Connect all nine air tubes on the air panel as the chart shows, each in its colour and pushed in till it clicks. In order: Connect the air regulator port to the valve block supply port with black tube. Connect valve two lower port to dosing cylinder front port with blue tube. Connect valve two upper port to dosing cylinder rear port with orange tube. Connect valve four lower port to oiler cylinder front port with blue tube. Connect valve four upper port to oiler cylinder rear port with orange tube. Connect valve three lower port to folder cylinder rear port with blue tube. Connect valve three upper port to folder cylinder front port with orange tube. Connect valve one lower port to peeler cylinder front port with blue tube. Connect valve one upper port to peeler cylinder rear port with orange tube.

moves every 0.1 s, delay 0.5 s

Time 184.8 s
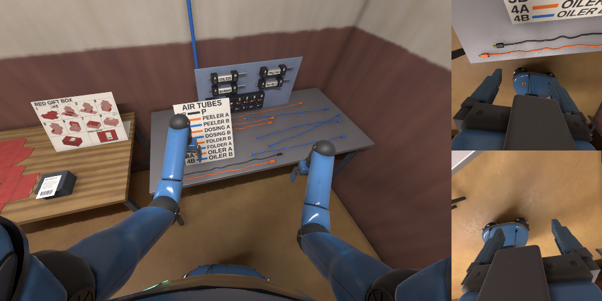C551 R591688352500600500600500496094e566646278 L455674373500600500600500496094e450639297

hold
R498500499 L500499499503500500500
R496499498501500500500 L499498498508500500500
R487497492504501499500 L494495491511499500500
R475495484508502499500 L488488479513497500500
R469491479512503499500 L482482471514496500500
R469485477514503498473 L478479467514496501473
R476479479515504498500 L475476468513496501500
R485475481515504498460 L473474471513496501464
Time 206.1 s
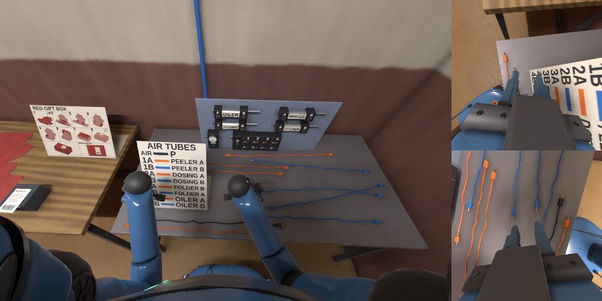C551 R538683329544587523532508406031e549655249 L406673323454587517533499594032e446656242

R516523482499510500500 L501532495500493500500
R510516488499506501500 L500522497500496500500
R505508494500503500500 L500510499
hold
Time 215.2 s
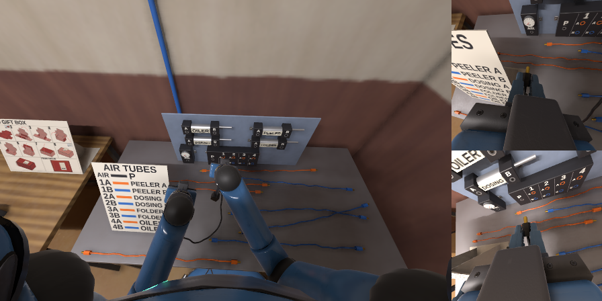C551 R493657351487575565598521495016e542653257 L456658329478573565595531497016e438654227

hold
R498504505 L499507507
R494508509 L496515515
R491513513 L494522523
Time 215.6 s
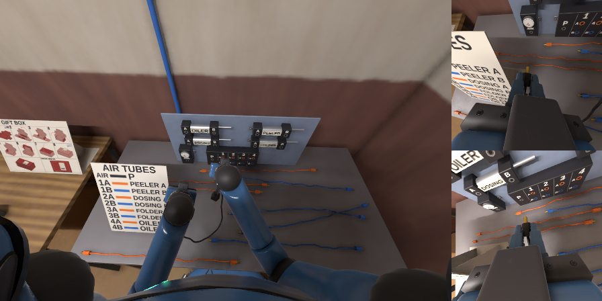C551 R493657351487575565598521495016e541653257 L456658329478573565595531497016e437654228

R490517516 L494527529
R492522515 L497530534
R493525513 L499531536500501500500
R494526510 L501531537
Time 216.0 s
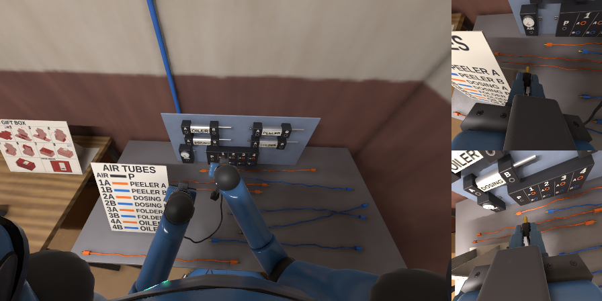C551 R492659353487575565598521495016e541653257 L455660331478573565595531497016e437654228

R495528508 L501531537
R493530508 L500531535
R491532509 L497532533
R486535510 L490534529
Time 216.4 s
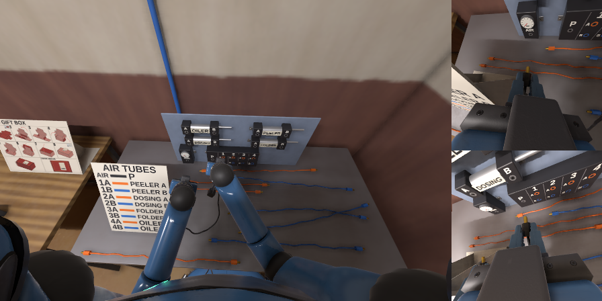C551 R489667359487575565598521495016e539652260 L453673344478573565595531497016e442655233

R482536513 L484535524
R483531517 L484531522
R488525520 L487524522
R493517520 L492516520
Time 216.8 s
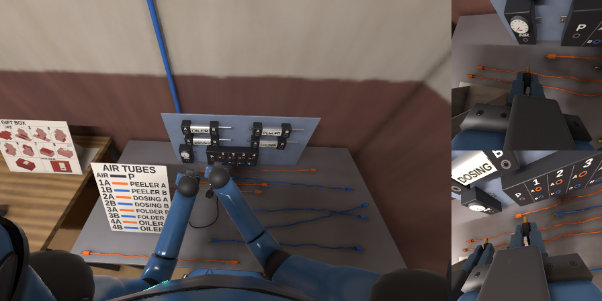C551 R485680363487575565598521495016e538652261 L453687360479573565595532496016e446656244

R497510516 L497510516
R500504509 L500504509
L500500503
hold
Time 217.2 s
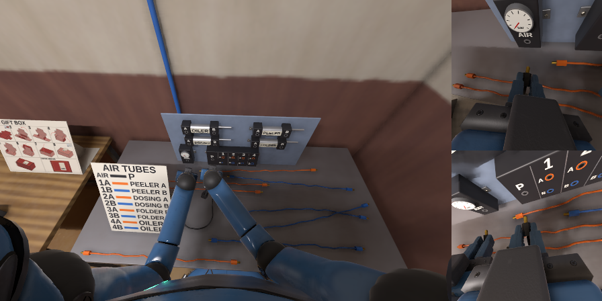C551 R479694369487575565598521495016e534650266 L447700370479573565595531496016e447655253

hold
L500500499500500499500
L500500500
hold
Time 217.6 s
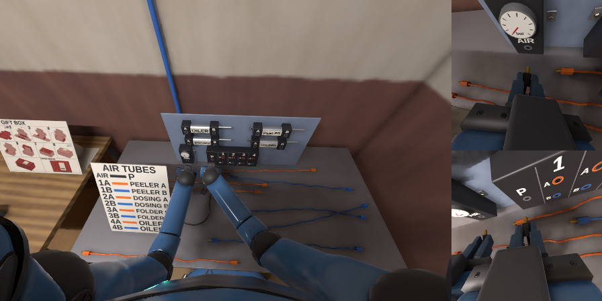C551 R477700376487575565598521495016e531646272 L445706377479573565595531496016e448654260

hold
hold
R503500507 L499498507
R506500514500499499500 L498497514
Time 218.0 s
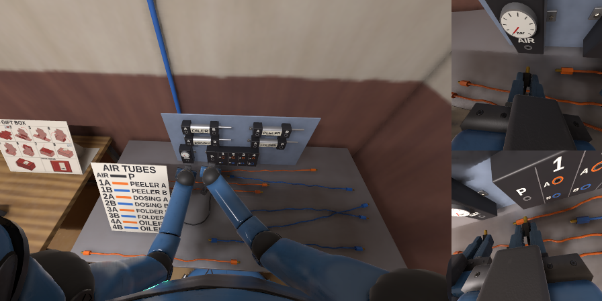C551 R477699376487575565598521495016e531646273 L445706378479573565595531496016e448654260

R507500517 L498497517
R507501516 L499498516499500501500
R504499513 L500498513
R502499510 L500499509
R500499508 L500499508
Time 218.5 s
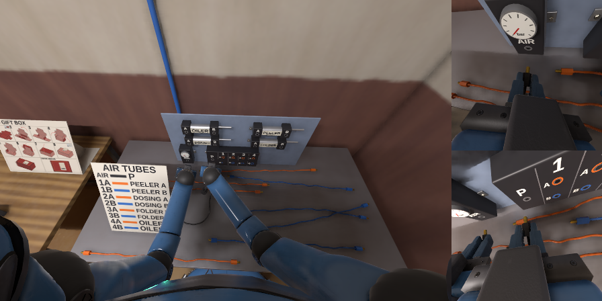C551 R478700377487575565598521495016e530646274 L445705379479573565595531496016e448654262

R500499507 L500499508
R501499505
L500500502
hold
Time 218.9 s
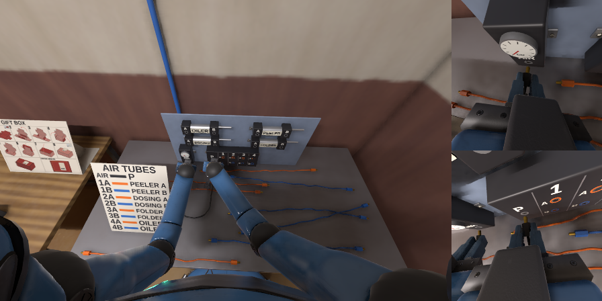C551 R480700384487575565598520496016e530643278 L444705385479573565595531496016e448652268

hold
R500499506501500500500 L500501505501500500500
R501500510502500500500 L500501508
R500501511 L500502510502501500500
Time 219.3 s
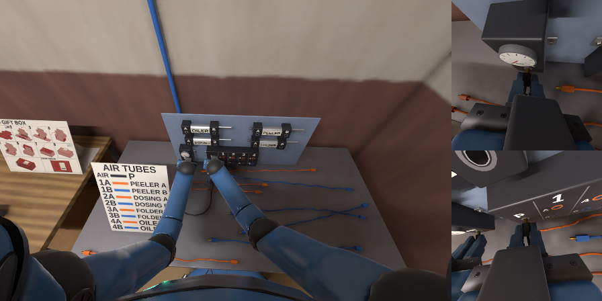C551 R481700387487575564598520496016e529642282 L444704389479573565595531496016e449652272

R500501512503501500500 L500502510
R500502513 L500503512502501500500
R500502514 L500503513
R500502512502500500500 L500503512502500499500
hold
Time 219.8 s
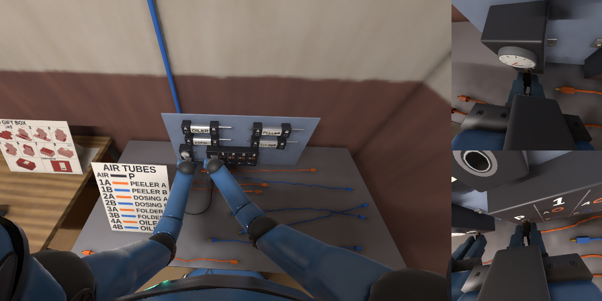C551 R480700388487575565598520497016e528641283 L444704390479573565595531496016e449651274

hold
R500500507500500501500 L500501505499500500500
R500499502498500501500 L501500501497500500500
R501499500 L501500499
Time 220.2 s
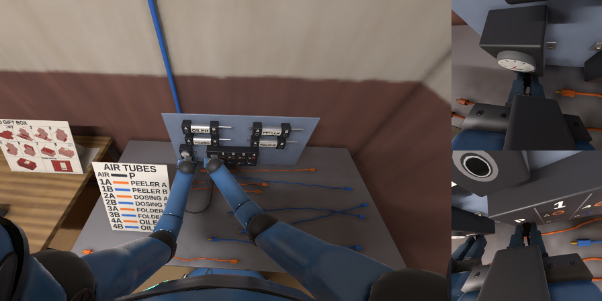C551 R480700391487574566598520496016e527640286 L444705393479571567595532495016e449651276

R500499498 L500500498500500500500
hold
hold
R501499499500500500511 L501500498500500500511
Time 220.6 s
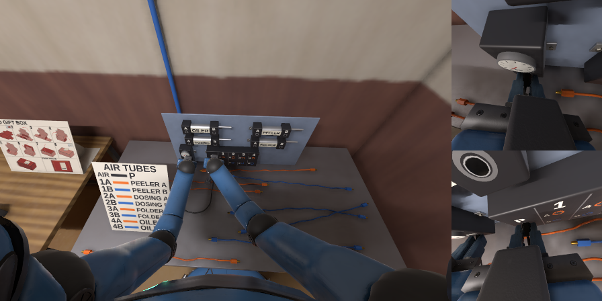C551 R481700390487574566598520497016e528640285 L444705393479572566595531496016e449651276

hold
hold
hold
hold
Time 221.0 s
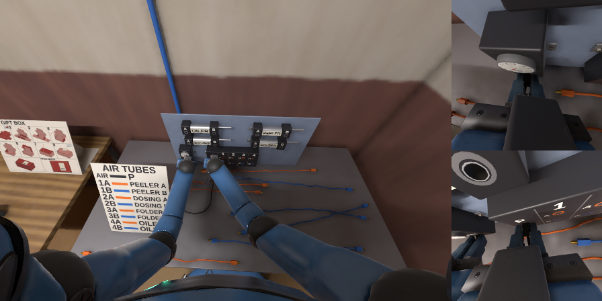C551 R480700388487575565598521496016e528641282 L444704391479573565595531496016e449651273

L500499500
R500499498 L500499499
R500495491 L501495492
R501490482 L503490483
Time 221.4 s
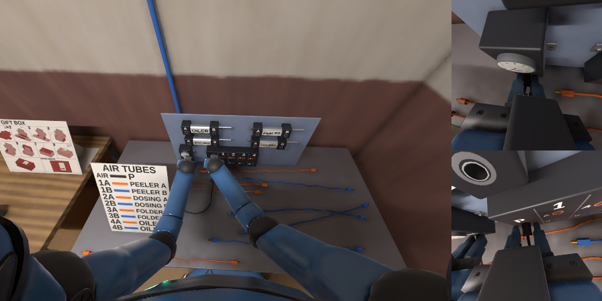C551 R481700388487575565598521496027e529641282 L444705390479573565595531496025e449651273

R504483473 L505483476500499500500
R507478467 L507477473
R512474465 L510472476500498499500
R516472466 L513469481500497498500
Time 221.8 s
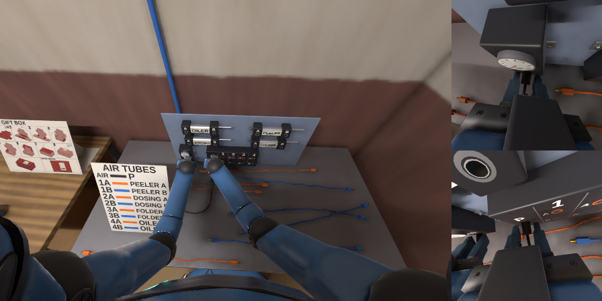C551 R481700388487575565598521496027e529641282 L444704390479573565595531496027e449651273

R519472466499502499500 L512470480499495498500
R522474466498504498500 L510472474499494497500
R524476465497507498500 L508475467499492496500
R526477464497509498503 L506477460499491496503
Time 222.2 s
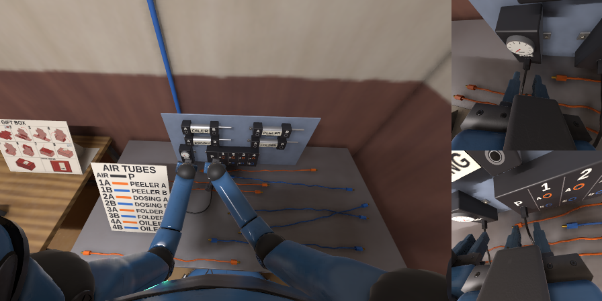C551 R483691375487575565598521496027e533648272 L447696379479573565595531497027e448654263

R527479464497511498500 L505479456499491495500
R527482464496512497504 L504482455499490495504
R529485464495512497500 L503484454499489495500
R532488464495513497500 L502485455499488494500
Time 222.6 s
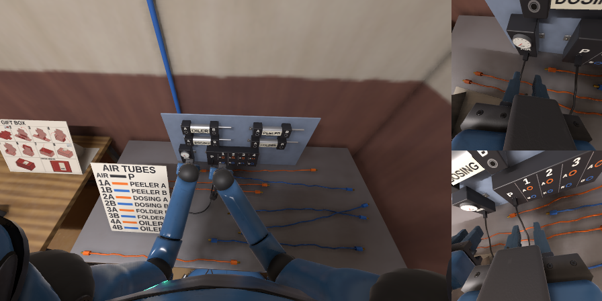C551 R491680361489576564598520493027e541653259 L452684370477574563596527502027e448655256

R534492463495514497500 L502486457499487493500
R536496463495514497500 L502488459498486493500
R538500463495514496500 L501490463498486493500
R538503464495515496500 L502491466498486493500
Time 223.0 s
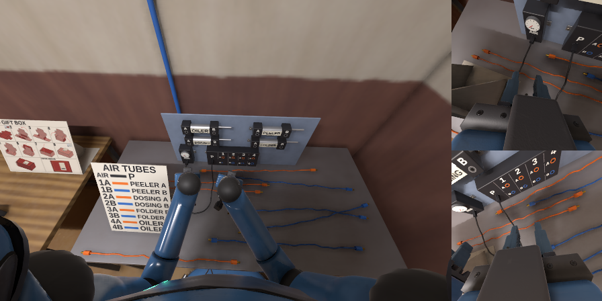C551 R503671345501579561596516477031e546655250 L454675351474577559597521516031e446656245

R537506467495514497500 L502492470498486493500
R534507470495513497500 L501494474499486494500
R527507477496510497500 L501496481499489495500
R518505485497507498500 L501497488499493496500
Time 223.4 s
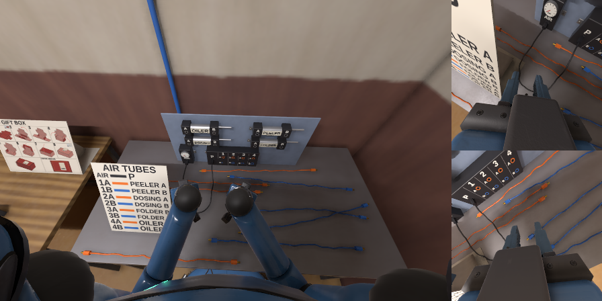C551 R520667327518583553589509456031e552656242 L455668330471581551593510536031e442655235

R509503493 L500499495
hold
L500500500
hold
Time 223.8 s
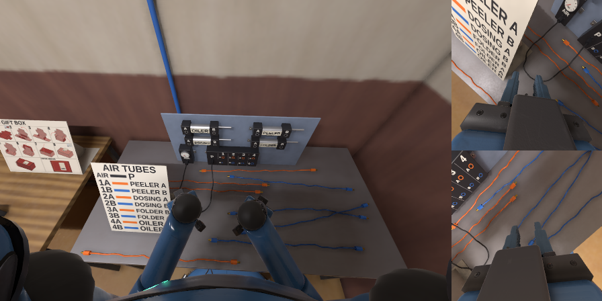C551 R534669314529585543580503440031e560655232 L456665318470584545585503552031e438654232

B500499500
B501493500
B504482500
R502500500 B506469500
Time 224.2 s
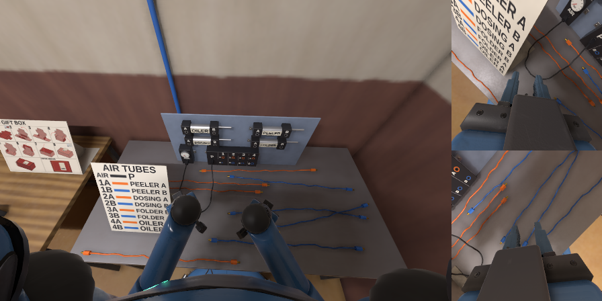C551 R539670310533586539576500435031e562655229 L456664315470586542582500557031e438654231

B508458499
B509449499
B510444500
B511443500
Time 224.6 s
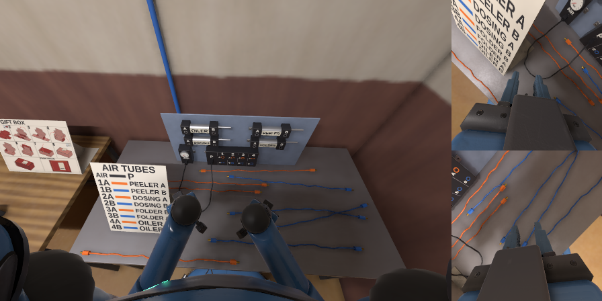C551 R539670310534586539576500435031e562655229 L457664315471586542582500557031e438654231

B511446499
B509451499
B507458500
B506468500
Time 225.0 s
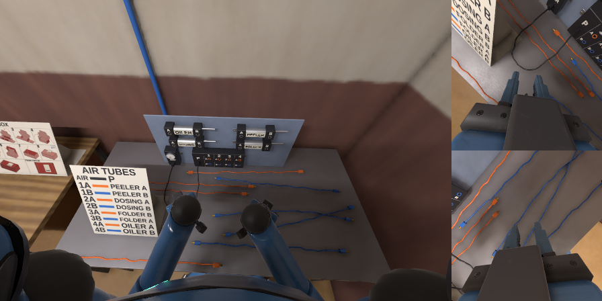C551 R539670310534586539576500435031e558655228 L456664315470586542582500557031e434654231

B504480500
hold
hold
R497499500 L495501501 B500500500
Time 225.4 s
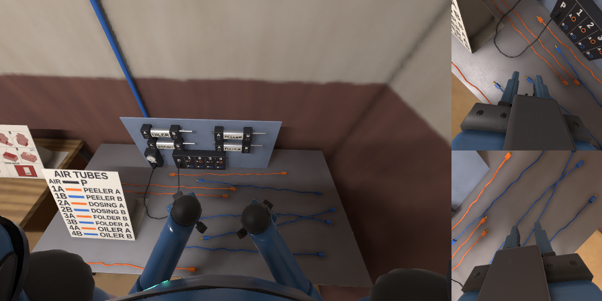C551 R538670309533586539576500435031e559655228 L456664315470585542582500557031e435654231

R507500505500504500500 L498501506500498500500
R521502511500508501500 L503501514500495500500
R532504517500512501500 L504502522500492499500
R537504521500515500500 L502504528501490499500
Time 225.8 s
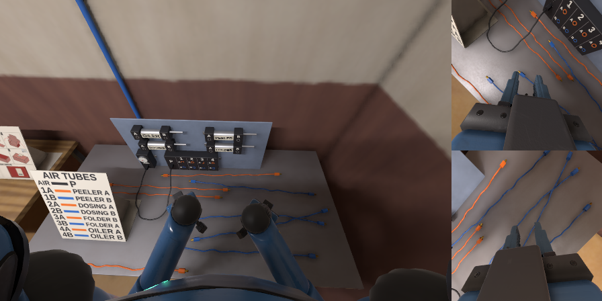C551 R538671310533586539576500435031e560655229 L455664315470585542582501557031e436654231

R537504523500516500500 L499507530501490499500
R537505523500517500500 L498508530500489499500
R539507523500517500500 L499509530499489499500
R541509523500517501500 L501510530499489499500
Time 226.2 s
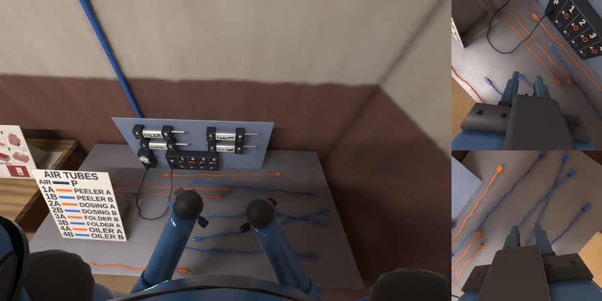C551 R544671313536586536570500429031e560655230 L456665319468586541579500562031e440655235

R542511523500517501500 L502512531499489499500
R542512524500517500500 L502515531499489500500
R540514524500517500500 L501517530500489499500
R539515523500516500500 L500519530500489499500
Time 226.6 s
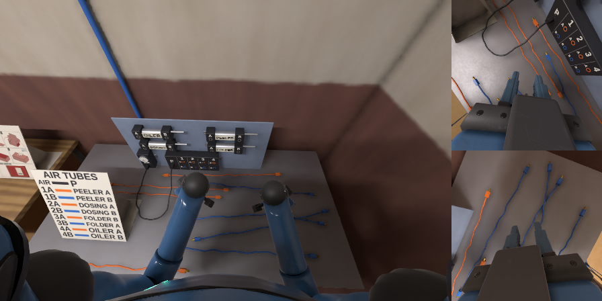C551 R562673323543587525551500414031e555656236 L456668333463586535567499574031e447656247

R538518522500516500500 L500522529500490499500
R536522522500516500500 L500526528500490499500
R534526521500515500500 L501531526500490499500
R532529519500515500500 L502535524500490499500
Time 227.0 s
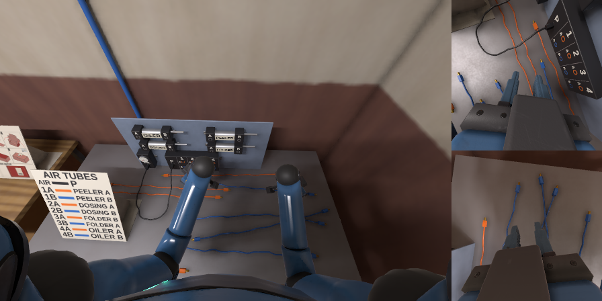C551 R580679333547587513526500404031e553655249 L456674346458587526553500585031e452654261

R527532516501514500500 L501538520500491499500
R521531513501512501500 L500538516500493499500
R514525509500508501500 L501531511501495499500
R508517505501505500500 L501521506501497499500
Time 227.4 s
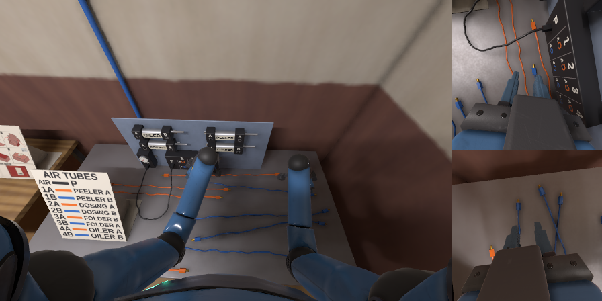C551 R597688343548588500502499400031e557653263 L456685359456588519539500592031e456651273

R503508502 L500510502
L500502500
R500499500500500500500
hold
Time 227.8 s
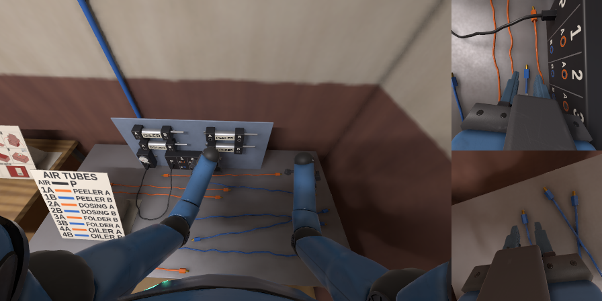C551 R608702349546588490482499402031e562648276 L456702368454588512526500597031e458646284

hold
R503508500499498494500 L499508501501499505503
R506516499498495489500 L497516501502498511500
R507520499498494488500 L497520501502499512500
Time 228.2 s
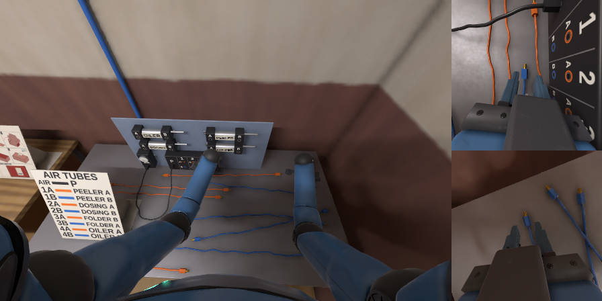C551 R609705350546588490479500402031e563646279 L457706369455588512524499597031e459644287

R508520499499495489500 L497520501502499511500
R506518499499497492500 L498517500502499508500
R503515500500499496500 L498513500
R502512500 L498511500501500501500
